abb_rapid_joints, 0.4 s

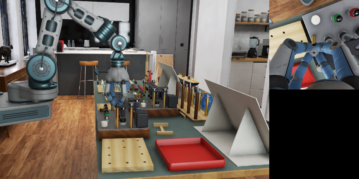R joints 72 -56 7 123 1 50 -20, 408 -247 180, 0 -1 -100, 100 6 0, 16, tips 0 -18 156, 17 0 157, 0 17 157, -18 0 157. Torso joints 592. Base. Camera -113 -1197 470, 53 82 -21, 84 -54 2
MoveAbsJ [72.2,-56.1,7.2,123.2,0.6,49.5,-20.1], vmax, fine, tool0;
g_MoveTo 16.4;
Set_thumb [0.0,-18.0,156.5];
Set_index [17.5,0.0,157.4];
Set_middle [0.0,17.4,156.7];
Set_ring [-17.8,0.0,157.4];
Set_torso [592.5];
Set_base [0.0,0.0,0.0];

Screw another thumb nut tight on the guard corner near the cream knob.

MoveAbsJ [66.2,-48.0,4.6,126.5,0.3,48.7,26.8], vmax, fine, tool0;
g_MoveTo 1.6;
Set_thumb [0.0,2.1,145.4];
Set_index [-17.6,-3.0,133.4];
Set_middle [0.0,-14.4,133.9];
Set_ring [17.2,-3.0,133.4];
